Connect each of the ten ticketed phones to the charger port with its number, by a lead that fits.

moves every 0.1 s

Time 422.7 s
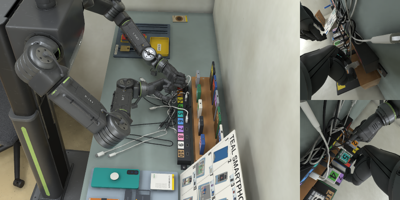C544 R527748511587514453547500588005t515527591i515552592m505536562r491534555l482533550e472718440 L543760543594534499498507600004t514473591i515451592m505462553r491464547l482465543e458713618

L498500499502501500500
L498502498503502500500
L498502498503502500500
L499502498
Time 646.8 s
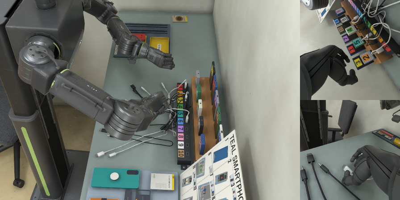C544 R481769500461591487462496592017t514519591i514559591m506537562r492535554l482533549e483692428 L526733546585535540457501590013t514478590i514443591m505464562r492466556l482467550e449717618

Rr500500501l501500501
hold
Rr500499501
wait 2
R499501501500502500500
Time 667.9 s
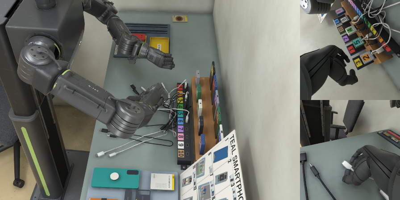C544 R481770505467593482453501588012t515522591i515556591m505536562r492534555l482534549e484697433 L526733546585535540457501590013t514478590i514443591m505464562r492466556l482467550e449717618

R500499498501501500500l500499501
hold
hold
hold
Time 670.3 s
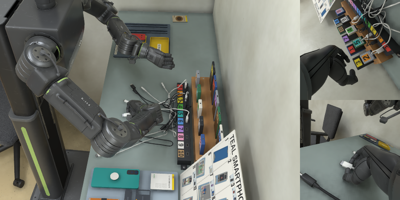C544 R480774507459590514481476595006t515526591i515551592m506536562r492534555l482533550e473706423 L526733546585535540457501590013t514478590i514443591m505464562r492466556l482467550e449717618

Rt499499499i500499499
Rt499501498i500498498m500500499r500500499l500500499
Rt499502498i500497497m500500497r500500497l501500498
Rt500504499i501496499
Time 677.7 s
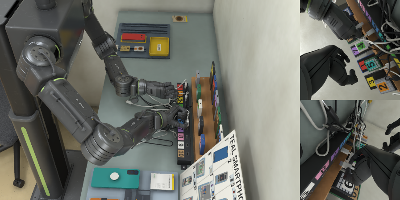C544 R540756483592536486515500599004t514526591i516549592m506537555r492535549l482534545e469698410 L527739512585514551447518583013t514478590i514443591m505464562r492466556l482467550e451738579

hold
hold
hold
L499500500
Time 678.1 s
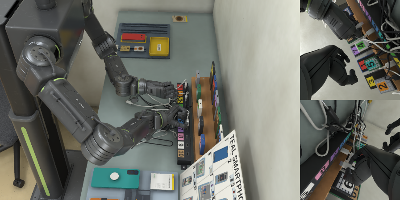C544 R540756483592536486515500599004t514526591i516549592m506537555r492535549l482534545e469698410 L527739512585514551447518583013t514478590i514443591m505464562r492466556l482467550e451738579

hold
R499500501
R499500501501499500500
R499502501502498499500
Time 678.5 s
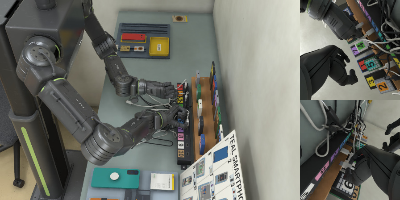C544 R540756483592536487514500599004t514526591i516549592m506537555r492535549l482534545e469698410 L527739512585514552447518583013t514478590i514443591m505464562r492466556l482467550e451738579

R499503501504496499500
R499504500504495499500
R499504500504495500500
R498505500504496500500
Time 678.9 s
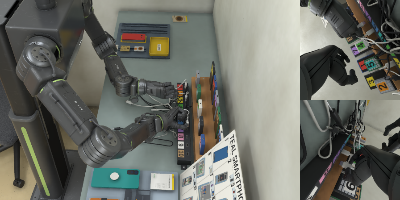C544 R540758483593536493509495599004t514526591i516549592m506538555r492535549l482534545e467700410 L527739512585514551447518583013t514478590i514443591m505464562r492466556l482467550e451738579

R499505500503497500500
R499506500
hold
R499502501
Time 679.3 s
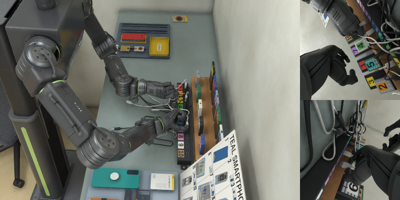C544 R540760483593536496507493600004t515526591i516549592m506538555r492535549l482534545e465702410 L527739512585514551447518583013t514478590i514443591m505464562r492466556l482467550e451738579

hold
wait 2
R499500500500502499500
R499501500500504498500
R499502500500504498500
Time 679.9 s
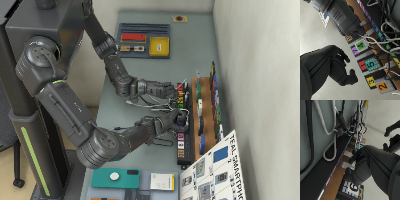C544 R540760483593535494509493599004t515526591i516549592m506538555r492535549l482534545e465702410 L527739512585514551447518583013t514478590i514443591m505464562r492466556l482467550e451738579

R499502500
R499502500
R499502500
hold
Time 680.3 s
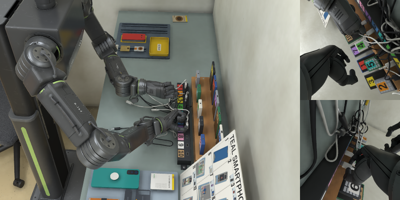C544 R540761483594534492511493599004t514526591i516549592m506538555r492535549l482534545e465703411 L527739512585514551447518583013t514478590i514443591m505464562r492466556l482467550e451738579

Rm500500501
R499501501t501506498i501494497
Rm500500499r500501499l501501499
Rt501507497i501493496m500500498r500501498
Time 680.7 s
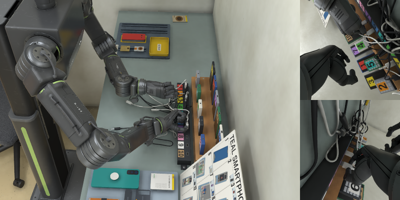C544 R540761483594534492511493599004t514526591i516549592m506537555r492535549l482534544e465704411 L527739512585514551447518583013t514478590i514443591m505464562r492466556l482467550e451738579

Rt501508497i501492496
Rt502509496l500500499
R499500500500499500500m500500499
R499500500500496500500
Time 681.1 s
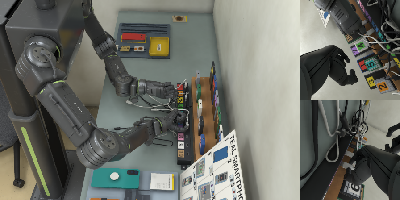C544 R540761483594534492511493599004t514527591i515549592m506537553r492536548l482535543e465704411 L527739512585514551447518583013t514478590i514443591m505464562r492466556l482467550e451738579

R499500500500498500500
R500501501500504500500
R499501501500506500500
R499501501500503500500
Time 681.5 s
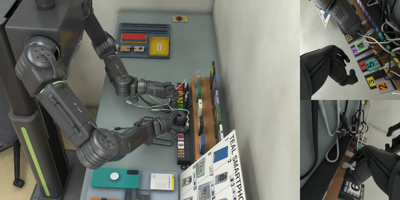C544 R540761483594534491512493599004t514527591i515549592m506537553r492536547l482535543e465704411 L527739512585514551447518583013t514478590i514443591m505464562r492466556l482467550e451738579

R499501500499499500500
hold
hold
R499500500500499500500
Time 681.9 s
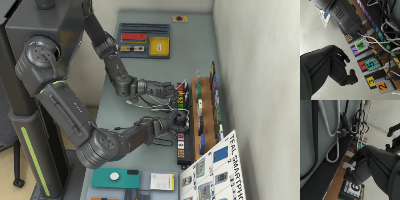C544 R540761483594534491511493599004t514527591i515549592m506537553r492536547l482535543e465704411 L527739512585514551447518583013t514478590i514443591m505464562r492466556l482467550e451738579

hold
hold
hold
R499499500
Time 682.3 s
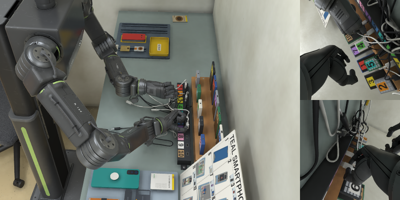C544 R540761483594534492511493599004t514527591i515549592m506537553r492536547l482535543e465704411 L527739512585514551447518583013t514478590i514443591m505464562r492466556l482467550e451738579

R499497501500501500500t501508497l500501500
R500497501501507500500t501507497
R500497502501514499500t500505498i501494497e506504509
R500499502501519499500t500504498i501497498m500500501l500499501
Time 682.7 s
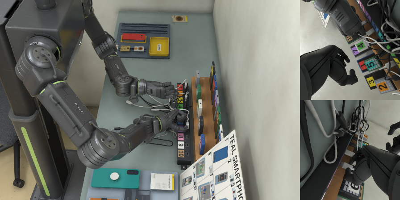C544 R541760483593534487517492598004t514526591i515548592m506537553r492536547l482535543e465704412 L527739512585514551447518583013t514478590i514443591m505464562r492466556l482467550e451738579

R499500502501522499500i501496498m500500502r500499501
R499500502501522500500t501505498m500500503r500499502l501499502
R499499501501521500500
R499500501501515500500
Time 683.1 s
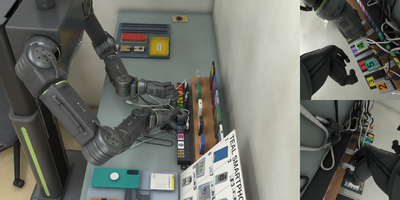C544 R540760483586534463542491590004t514526591i516548592m506537555r492535549l482534545e467709417 L527739512585514552447518583013t514478590i514443591m505464562r492466556l482467550e451739579

Rr500500501
hold
Rt501506497i501495498
Rt501507497m500500499r500500499
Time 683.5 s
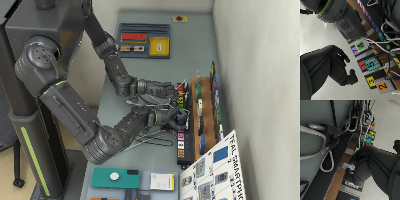C544 R540761483585534459546490588004t514526591i516548592m506537556r492535550l482534545e467710419 L527739512585514551447518583013t514478590i514443591m505464562r492466556l482467550e451739579

Ri501494497r500501498l500500499
Rt501508497m500500498
Rt501508496i501493496l500500498
Rr500500499l500501499
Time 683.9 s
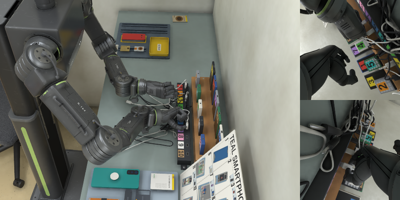C544 R540761483585534459546490588004t514526592i516548592m506537554r492536548l482534544e467710419 L527739512585514551447518583013t514478590i514443591m505464562r492466556l482467550e451739579

R501498501500499500500m500500499l500501499
R501498501500497500500
hold
R500500501500497499500
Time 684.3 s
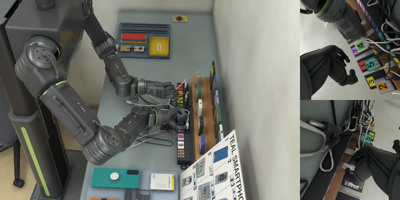C544 R540760483586534461544490589004t514526592i516547592m506537553r492536548l482535543e467710418 L527739512585514551447518583013t514478590i514443591m505464562r492466556l482467550e451739579

hold
R500502501
R500502501i501495498r499501499
R500502501t501507497
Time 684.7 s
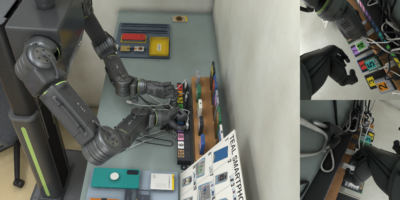C544 R540761483587534463543490590004t514526592i516547592m506537553r491536547l482535543e467710418 L527739512585514551447518583013t514478590i514443591m505464562r492466556l482467550e451739579

R500502501t501508497
Rt502509496i501494497
hold
Rt502509496
hold
Ri501493497
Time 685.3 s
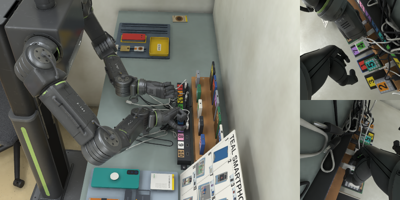C544 R540761483587534463543489590004t514526592i516547592m506537553r491537547l482535543e467710418 L527739512585514551447518583013t514478590i514443591m505464562r492466556l482467550e451739579

R499500500502501500500t502510495i501493496
R499499499505501500500
R499498498507501500500
R499498497508501500500
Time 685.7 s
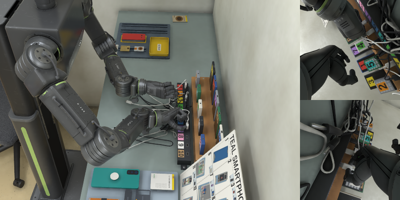C544 R540761483586536464543486589004t513526592i516547592m506537553r491537547l482535543e466710418 L527739512585514551447518583013t514478590i514443591m505464562r492466556l482467550e451739579

R498499498506501500500t502509496i501494497
R499501499t501507497i500496498e500500500
R499502500t501506497m500500501r500499501l500499501e502499501
R500503500500499500500m500500502r500499502
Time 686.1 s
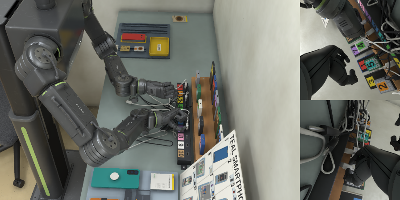C544 R540761482586537465544481588004t514526592i515548592m506537553r491537547l482535543e465711417 L527739512585514551447518583013t514478590i514443591m505464562r492466556l482467550e451739579

R499503500l501499502
R499503500500499500500t502506497i501495498m500500502
Rt501507497m500500501l501500500
Rt501508497i501494497m500500499r500500499
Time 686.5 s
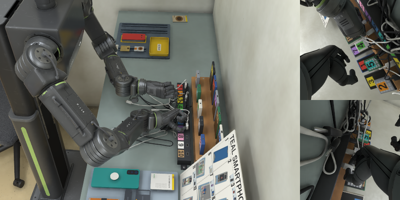C544 R540762483586538466543481588004t514526591i515548592m506537555r491535549l482534545e465711417 L527739512585514551447518583013t514478590i514443591m505464562r492466556l482467550e451739579

Ri501493497l500501499
Rt502509496i502492496r500501498l500501499
Rm500501499
Rl500500499
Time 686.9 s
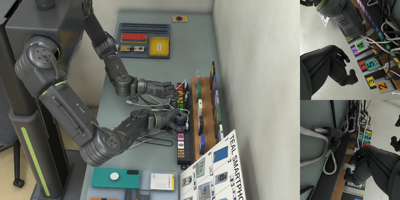C544 R540762483586537466543481588004t513527591i516548592m506537554r491536547l482535543e465711417 L527739512585514551447518583013t514478590i514443591m505464562r492466556l482467550e451739579

R500499499 L500499502
R499495499 L500499504
R498490498 L499498507
R494485497498500502500 L499498509
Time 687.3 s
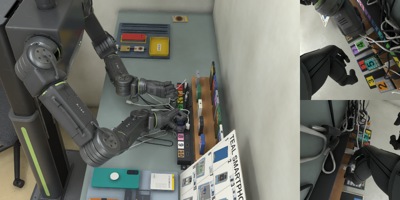C544 R540761482586538466543481588000t514529590i517546591m506538553r491536547l481535543e465710417 L527739513585514551447518583013t514478590i514443591m505464562r492466556l482467550e451738580

R489480497497500505500t501504498i500496498 L498498511
R482477496494501509500t500502499i499497499r500500501l501500501 L498497512
R473477497495502513500m500499502r500499502 L498497513
R465480497497503518500t501504499i500496498e501478484 L499497515
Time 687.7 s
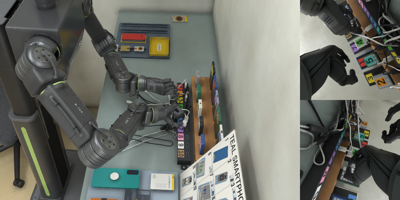C544 R536755481584542464545487589000t514529590i516546592m506538553r491536547l482535543e465705412 L527739516585514551447518583013t514478590i514443591m505464562r492466556l482467550e451738583

R460485499501504521500t501505498i501495497e500481486 L499497518
R459490501505505522500m500500499r500500499e499485489 L499497520
R460495503508506522500t501506497i501494496e496490490 L499496523
R460497505510506522500t501507497i501493496r500501499l500500499e495494492 L499495524
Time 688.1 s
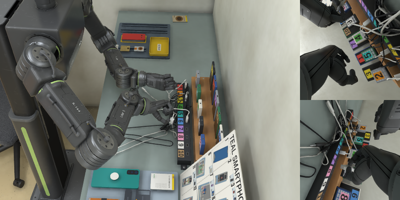C544 R522751481568562462551497586000t514529590i516546592m506537554r491535548l482535544e465700408 L527738523585514551447518583013t514478590i514443591m505464562r492466556l482467550e450736589

R462498505511504522500r500501499e496492492 L498495526
R465499506510502522500m500501499 L498496526
R468500507510499523500 L498496525
R471501509509497523500 L499496523
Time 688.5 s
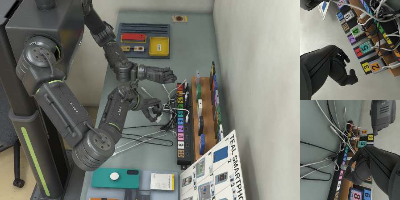C544 R510751482549581468554501584000t514529591i516546592m506538553r492536547l482535543e463697405 L527736531585514551447518583013t514478590i514443591m505464562r492466556l482467550e448733597

R475501511508494523500 L499496518
R478501511507492522500
R480502511507491522500
R482503512507490522500
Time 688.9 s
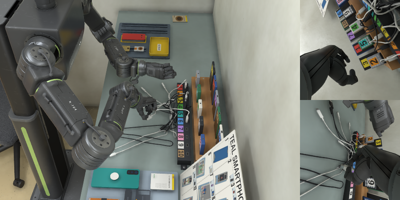C544 R502752486532592477548506588000t514529591i516546592m506538553r492536547l482535543e464693403 L527735536585514551447518583013t514478590i514443591m505464562r492466556l482467550e447732601

R483503512507489522500
R484503513507489521500
R484503513507489521500e514484506
R484504514506489521500e516486509
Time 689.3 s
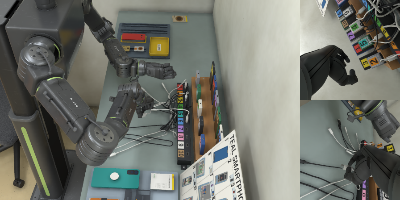C544 R495754490508599487533509594000t514529591i516546592m506538553r492536547l482535543e467689404 L527735536585514551447518583013t514478590i514443591m505464562r492466556l482467550e447732601

R484505514505488521500
R483507516504488522500
R482510517502488521500
R481513520499487521500
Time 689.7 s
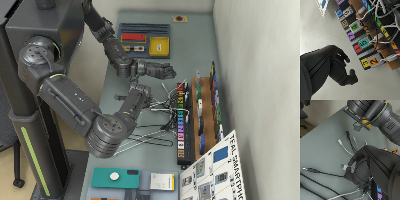C544 R489756495485599491517511598000t514529591i516546592m506538553r492536547l482535543e473687409 L527735536585514552447518583013t514478590i514443591m505464562r492466556l482467550e447732601

R479518522496486519500t501505498i501496498
R478522524492485517500t501504498m500499501r500499501l500500501
R480524524491486514500m500499502
R483524521490488511500
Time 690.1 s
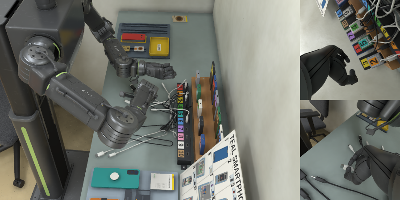C544 R483762501469594483501518598000t514529591i516546592m506538553r492536548l482535543e480691422 L527736536585514552447518583013t514478590i514443591m505464562r492466556l482467550e447732601

R488522516492491508500t501505498i501495498
R493521509495494504500t501506497i501495497
R497519504498497502500t501507497i501494497m500500499r500501499
R500516501t500505498i500496498
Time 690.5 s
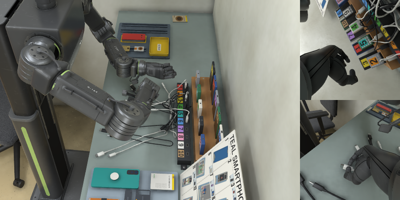C544 R479769506463589471489526596000t515529591i516545592m506537555r492535548l482535544e483696431 L527736536585514552447518583013t514478590i514443591m505464562r492466556l482467550e447732601

R500511500t500504498i500497498m499500500r500500501
Rm500500501l501500501
Rt500505498i500496498m500500502
Ri501495498m500500501
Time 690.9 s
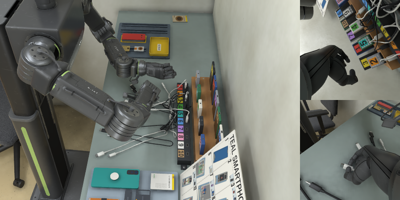C544 R480773506463588471488526596000t515529591i516546592m505537555r492536549l482535544e483698432 L526735536585514551447518583013t514478590i514443591m505464562r492466556l482467550e447731601

Rt501506497i501494497r500500499
Rt501507497m500500499l500500499
Ri501493496m500501498
Rt501508496r500501499
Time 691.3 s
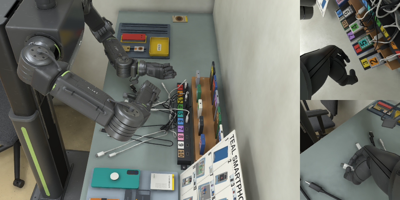C544 R480773506463589471488526596000t515529591i516545592m505537554r492535548l482535544e483698432 L527736536585514551447518583013t514478590i514443591m505464562r492466556l482467550e447732601

Rr500501499l500500499
Rm500500499
L499500499
hold
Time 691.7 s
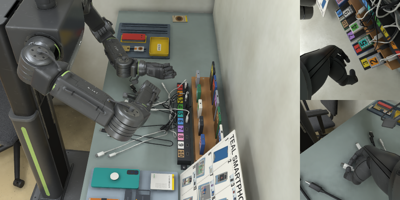C544 R480773506463589471488526596000t515529591i516545592m505538553r492536547l482535543e483698432 L527736536585514551447518583013t514478590i514443591m505464562r492466556l482467550e447732601

hold
hold
hold
L499499500
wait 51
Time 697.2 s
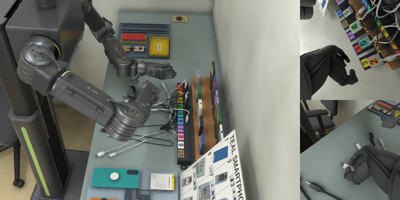C544 R480773506463589471488526596000t515529591i516545592m505538553r492536547l482535543e483698432 L527736536585514551447518583013t514478590i514443591m505464562r492466556l482467550e447732601

hold
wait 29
R499500500500495500500 L499498510
R499500500501490501500 L500497522e499487521
R498500501502484501500 L500495535e497479532
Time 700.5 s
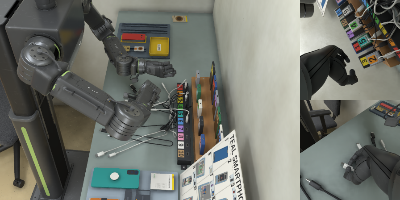C544 R480773506465589469482526595000t515529591i516545592m505538553r492536547l482535543e483698433 L527735539585514551447518583013t514478590i514443591m505464562r492466556l482467550e447730603

R498500501503481502500t500507497i501494497 L500494542e495473538
R498500501503478502500t500506497i501495497 L500494546
R498499501503477502500t500505498m500500501 L500494544
R498499501503476502500l500500501 L500495532
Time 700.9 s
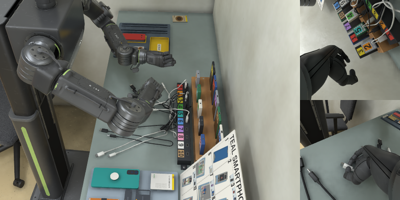C544 R480773506471589465459522589000t515529591i516545592m505538553r492536547l482535543e484699437 L527733554585514551447518583013t514478590i514443591m505464562r492466556l482467550e444721616

R498499501503476502500t500506497e506500520
R498499501503476502500t500505498i500496498r500499501
R499499500503476502500t500504498i500497498m500499502r500499502l501500501 L499499500
R498499500503477502500l501499502e507496520
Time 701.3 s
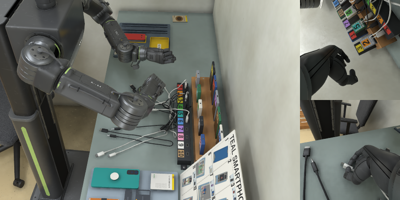C544 R480773507479590461436518575000t515529591i516545592m505537555r492535549l482535544e486699443 L527733557585514551447518583013t514478590i514443591m505464562r492466556l482467550e443718619

R498499500503477502500m500499503r500499502e508491521
R498499500504477502500e510487523
R498499500504476502500e509487524
R498499500503476502500
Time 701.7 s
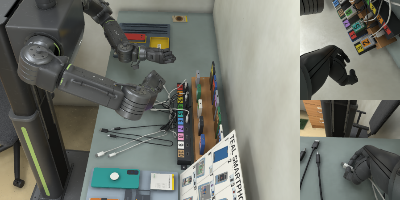C544 R480773507487591460418513556000t515529591i516545592m505537557r492535550l482534546e488696450 L527733557585514551447518583013t514478590i514443591m505464562r492466556l482467550e443718619

R498499500503479501500
R499499499500490499500
R500500498498504496500
R500501497495514494500
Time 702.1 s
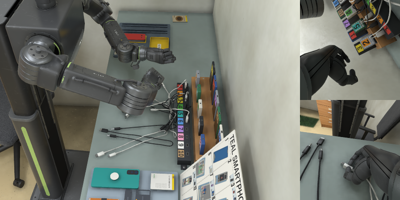C544 R480773507492591459414514548000t515529591i516545592m505537557r492535550l482534546e489695454 L527733557585514551447518583013t514478590i514443591m505464562r492466556l482467550e443718619

R501501497495519493500
R501501497494520493500
R501501497494520493500
R501502497494520493500
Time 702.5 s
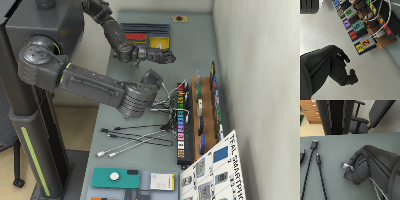C544 R480773506490589455428525564000t515529591i516546592m505537557r492535550l482534546e489693450 L527733557585514551447518583013t514478590i514443591m505464562r492466556l482467550e443718619

R500502497496519493500t500503499i500497499
R499501499501513497500t500501500i500499500
R498500501507507502500t500499500i500501500
R497499502511504506500t500498500
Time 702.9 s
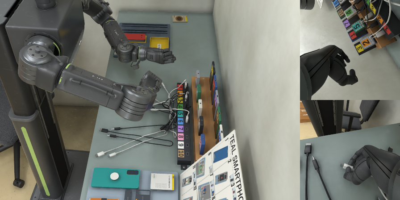C544 R480773506487589456438527574000t515529591i516546592m505537557r492535550l482534546e489693446 L527733557585514551447518583013t514478590i514443591m505464562r492466556l482467550e443718619

R496499503512504508500t500498500i500502500
R495499503512505509500t500497500i500503500
R495499503512506509500t500495500i499508500m500500501r500500501l500500501
R495500503t500493501i499509500m500500503r500500502
